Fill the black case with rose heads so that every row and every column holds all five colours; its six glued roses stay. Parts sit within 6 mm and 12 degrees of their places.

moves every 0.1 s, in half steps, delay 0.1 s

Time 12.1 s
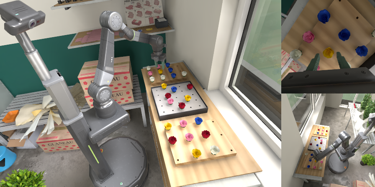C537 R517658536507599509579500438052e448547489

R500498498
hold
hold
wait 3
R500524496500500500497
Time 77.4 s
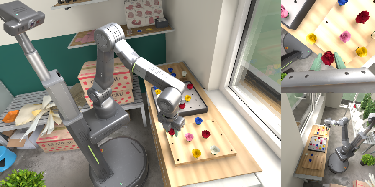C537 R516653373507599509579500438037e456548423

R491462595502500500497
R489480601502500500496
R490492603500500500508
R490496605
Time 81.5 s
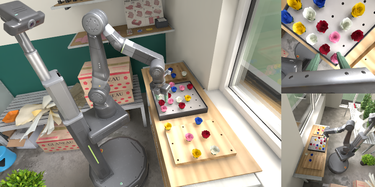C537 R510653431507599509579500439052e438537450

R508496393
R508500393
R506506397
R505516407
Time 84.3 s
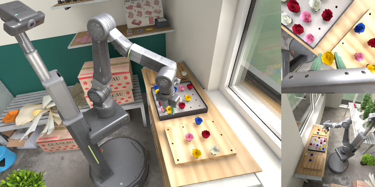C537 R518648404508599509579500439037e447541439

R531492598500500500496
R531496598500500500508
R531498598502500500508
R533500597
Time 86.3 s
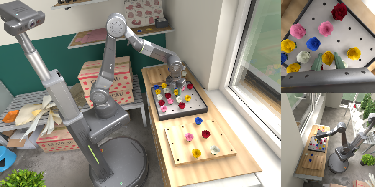C537 R536664455508599509579500439035e460545458

R498518500500500500518
R496508500
hold
hold
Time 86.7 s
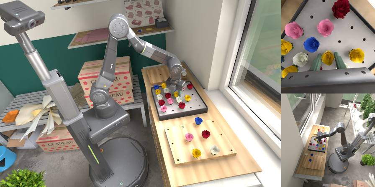C537 R536667455507599509579500439049e463547458

hold
hold
R498494500
R498464500
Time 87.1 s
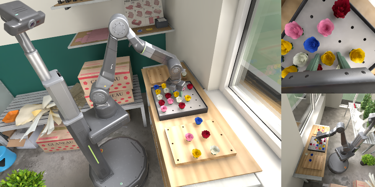C537 R536667455507599509579500439053e463547458

R500434496
R499428470
R501440442
R500462416
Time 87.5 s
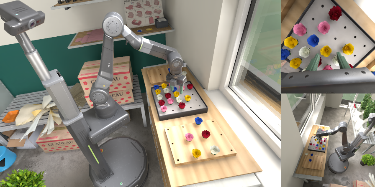C537 R536655450508599509579500439053e457544457

R503482399
R504494393
R504496391
R502498393
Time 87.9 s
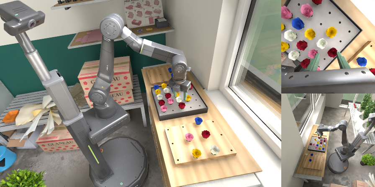C537 R537651425507599510579500439053e458544446

R502500393
R502498393
R502498393
R502498395
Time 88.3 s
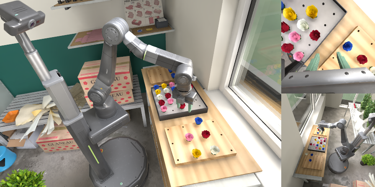C537 R538651404507599510579500439053e462547439

R504500395
R504500393
R502498393
R502498393
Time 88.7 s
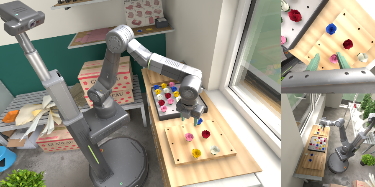C537 R539651380507599510579500439053e467552427

R502500395
R503508399
R504514409
R502524436
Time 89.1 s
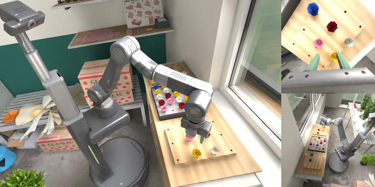C537 R540653355507599510579500439053e473563411

R501530464
R501520486
hold
hold
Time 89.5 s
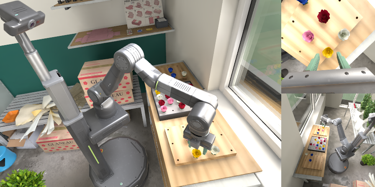C537 R540657349507599509579500439053e475567407

hold
hold
R498524502500500500497
R498548502500500500496
R498550500
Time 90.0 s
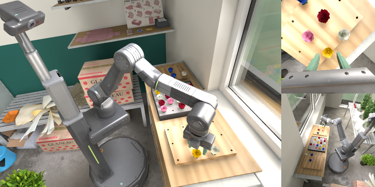C537 R540659350508599509579500439053e476568407

R498538500
R498526502500500500497
R498518502
R498508502500500500497
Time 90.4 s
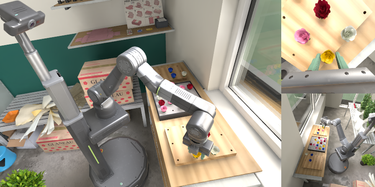C537 R540668349507599510579500439046e478571405

hold
R498500502500500500497
hold
hold
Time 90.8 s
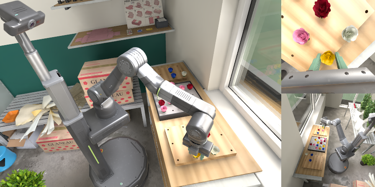C537 R540669349507599510579500439041e478571405

R500500502500500500497
R500496502
R498474500
R498448502500500498497
R503422514
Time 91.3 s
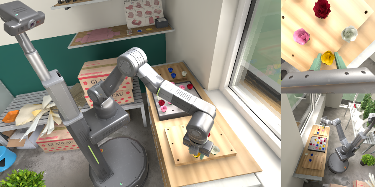C537 R540667349507599510579500439039e478570406

R509412531
R518422559
R526444582500500502497
R531466596500500502496
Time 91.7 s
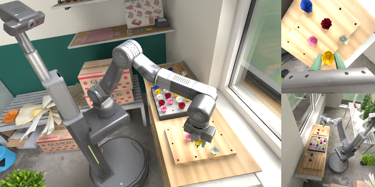C537 R542651356508599510579499439037e474563412

R532482602500500500508
R532492603500500500508
R532496603
R532498603
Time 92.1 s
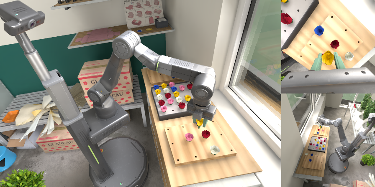C537 R550646378507599509579500439035e474558424

R532498603
R532498603
R532500603
R532500603
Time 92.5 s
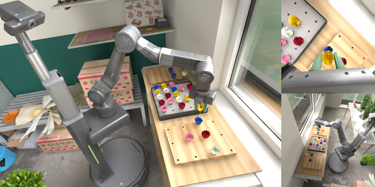C537 R557646401507599509579500439035e475556435

R532504602
R529520596
R524534582
R515542553
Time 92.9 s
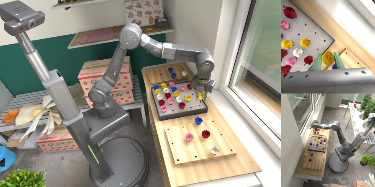C537 R565648423507599509579500439035e478557445

R504540526
R499524508
R498506502
hold
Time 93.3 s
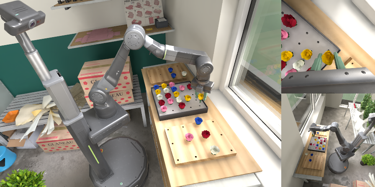C537 R567656431507599509579500439035e481559448

hold
hold
hold
R496496498
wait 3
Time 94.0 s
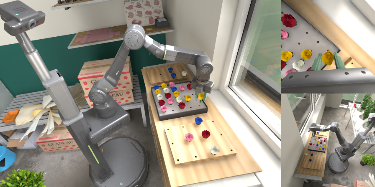C537 R567656430507599509579500439035e481559448

R498518500
R498538500
R496544500
R496536500
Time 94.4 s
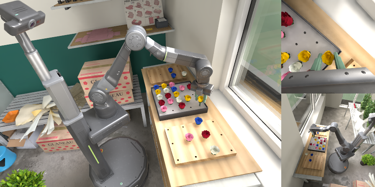C537 R567662430507599509579500439035e483561447

R498524500
R498516500500500498517
R496508500
R496502500
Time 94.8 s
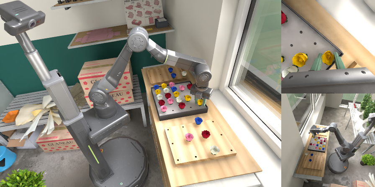C537 R567667430508599509579500439035e485562447

hold
hold
hold
hold
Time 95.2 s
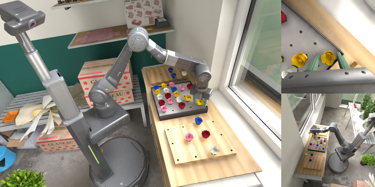C537 R567667430508599509579500439052e485562447

hold
hold
R498464500
R498432496
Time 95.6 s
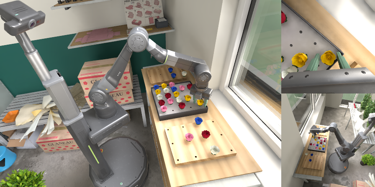C537 R567665430508599509579500439052e484562447

R493424472
R489438445
R484460417
R483482401
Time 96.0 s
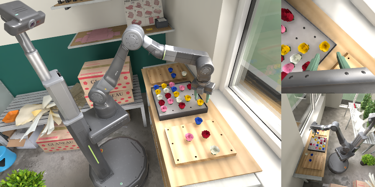C537 R565651419508599509579500439052e479558442

R482494395
R482496395
R480498395
R480500395
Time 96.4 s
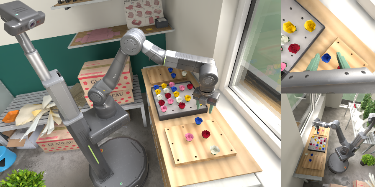C537 R562651399508599510579500439052e480560434

R483508399
R483514409
R488524437
R493528465
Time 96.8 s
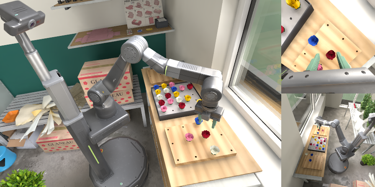C537 R559653377508599510579500439052e481565423

R497520486
hold
hold
hold
hold
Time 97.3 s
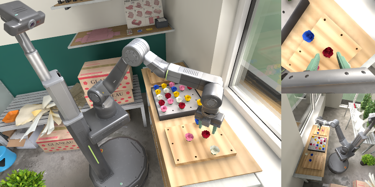C537 R558657374508599509579500439052e483567420

hold
R498500502
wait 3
R498522502500500500497
R498546502
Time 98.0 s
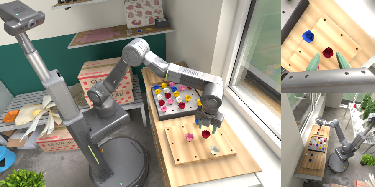C537 R559657375508599509579499439052e483568420

R500550500
R500540500
R498526500500500500497
R496516502
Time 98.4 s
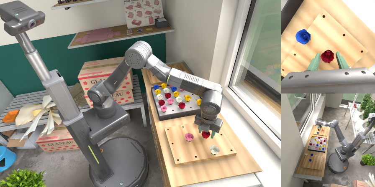C537 R559668375507599510579500439046e486571419

R498506500500502500497
R498502500
R498500500500500500497
hold
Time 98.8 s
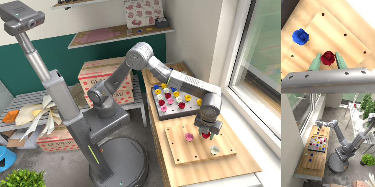C537 R559669374507599510579500438042e486571418

hold
R498498502500500500497
R498494502
R498474502
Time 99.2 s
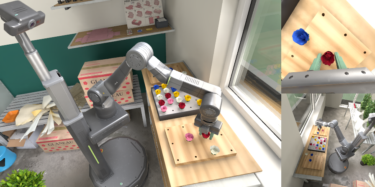C537 R559669375507599510579500439039e486571418

R498448502498500498497
R495422514
R493410533500500500500
R492422561
